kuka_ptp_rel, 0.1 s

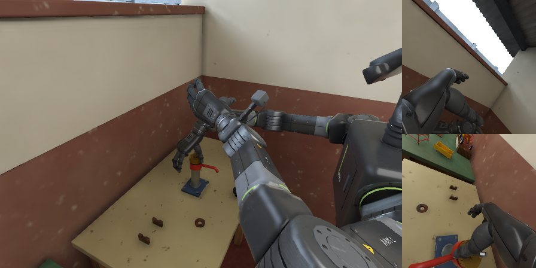R joints 77 24 -65 72 80 -67 -15, 591 -51 164, -1 1 -100, 54 84 0, 92, tips 19 -10 123, 24 97 125, 6 97 125, -10 40 66, -22 39 60. L joints 132 52 -116 126 -15 -34 -162, 465 31 519, 25 -97 -2, -90 -23 -38, 96, tips 15 12 123, 21 -106 124, 4 -106 125, -13 -107 122, -28 -104 102. Torso joints 294. Base. Camera 246 612 724, 35 -80 -49, -91 -41 2

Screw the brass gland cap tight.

R: PTP_REL {A1 0.56, A2 -1.66, A3 0.48, A4 -4.27, A5 0.67, A6 -0.07, A7 -2.84}
R: GRIP(80.9)
R: SET_thumb({thumb_x -0.5, thumb_y 1.4, thumb_z 0.4})
L: PTP_REL {A1 0.05, A2 -0.10, A3 -0.01, A4 0.02, A5 0.09, A6 -0.08, A7 -0.04}
